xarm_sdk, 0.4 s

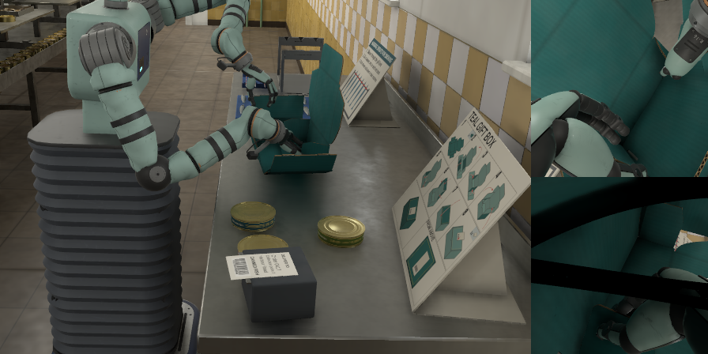R 540 -91 33, 78 -12 -61, 16 99 0, 0, tips 17 32 104, 17 42 104, 4 40 103. L 414 58 141, 6 0 -100, -98 19 -6, 33, tips 13 -17 104, 18 -62 106, 3 -63 105. Base. Camera 380 -1629 610, 3 92 -39, 100 -2 3
right.set_servo_cartesian([539.6, -91.5, 33.5, 179.6, 52.2, 170.7])
right.set_gripper_position(0)
right.move_thumb(16.9, 31.8, 104.4)
right.move_index(17.0, 42.0, 104.5)
right.move_middle(4.1, 40.0, 103.5)
left.set_servo_cartesian([414.5, 58.4, 140.6, -176.5, 0.9, -101.1])
left.set_gripper_position(349)
left.move_thumb(12.8, -16.6, 104.4)
left.move_index(17.9, -62.0, 105.5)
left.move_middle(3.3, -62.6, 105.5)
base.move(0.0, 0.0, 0.0)

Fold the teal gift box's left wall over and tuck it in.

right.set_servo_cartesian([540.6, -92.4, 31.3, 179.2, 52.5, 170.6])
right.move_thumb(20.5, 62.9, 87.4)
right.move_index(16.0, 23.2, 93.1)
right.move_middle(5.1, 27.0, 93.5)
left.set_servo_cartesian([389.7, 42.4, 106.5, -175.6, 0.6, -84.0])
left.set_gripper_position(361)
left.move_thumb(12.7, -15.6, 104.4)
left.move_index(17.9, -63.4, 105.5)
left.move_middle(3.3, -62.5, 105.5)
base.move(0.0, -0.1, 0.0)
